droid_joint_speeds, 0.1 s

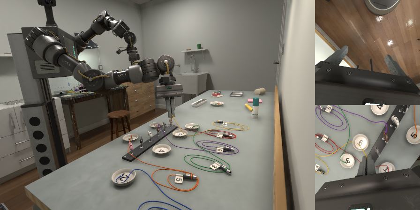R joints 47 28 2 56 -10 -101 -99, 625 -595 890, -2 -34 -94, -100 5 0, 2. L joints 123 -20 -128 74 -48 42 -170, 519 -95 1051, 0 0 -100, 0 100 0, 110. Torso joints 754. Camera 451 -1241 1097, 18 96 -24, 98 -20 -6

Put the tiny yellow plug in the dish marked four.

[0.15, 0.07, -0.02, -0.23, -0.05, 0.12, -0.07, 1.00, 0.00, 0.00, 0.00, -0.01, 0.00, 0.00, 0.00, 0.00, 0.000]
